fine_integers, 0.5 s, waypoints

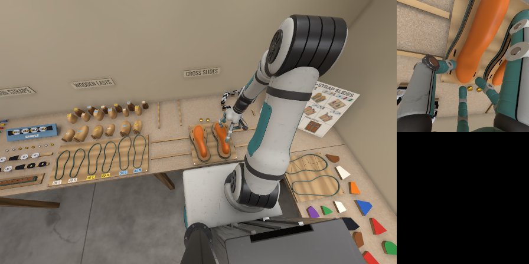R 446 -67 105, -2 21 -98, 62 77 15, 51, tips 0 -33 147, 110 -36 132, 20 27 147, -20 27 147, -110 -36 132. Base. Camera 7 177 862, 49 -7 -87, -15 -99 0
44586,-6726,10492,-9877,-28692,-2965,5145,0,-3341,14671,10965,-3563,13202,2042,2746,14682,-1984,2705,14676,-10981,-3581,13192,0,0,0

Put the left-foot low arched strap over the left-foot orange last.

52533,-10297,10514,-20875,-22249,-1175,5079,0,-3282,14668,11187,-3636,12963,2006,2704,14682,-1959,2690,14688,-11191,-3626,12982,17,4,-1
